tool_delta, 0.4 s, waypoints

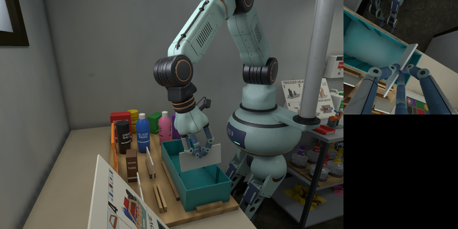R 85 293 496, 33 94 10, 28 0 -96, 0, tips 0 -10 146, 5 4 145, -6 4 145. Base. Camera 455, 0 33 94, 100 0 0

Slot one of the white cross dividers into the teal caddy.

R486499523502497495503t500515492i484489488m516490489 B500500500
